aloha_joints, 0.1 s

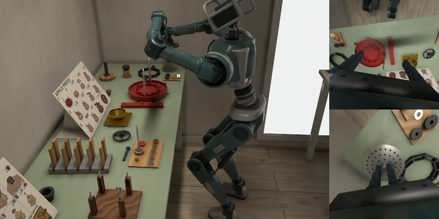R joints 97 42 -111 59 -77 78 -158, 584 -369 81, 1 -1 -100, 13 99 0, 17. L joints 121 31 -91 99 -62 100 -110, 406 104 317, 0 0 -100, 0 100 0, 110. Torso joints 327. Base. Camera -407 1638 973, 40 -77 -51, -90 -44 -4
[2.110, 0.550, -1.594, 1.723, -1.074, 1.748, -1.926, 1.00, 1.691, 0.733, -1.939, 1.025, -1.349, 1.370, -2.752, 0.16, 0.327, 0.000, 0.000, 0.000]

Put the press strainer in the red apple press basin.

[2.125, 0.633, -1.583, 1.752, -1.066, 1.792, -1.966, 1.00, 1.825, 0.840, -1.991, 1.341, -1.354, 1.394, -2.604, 0.01, 0.327, 0.000, 0.000, 0.000]
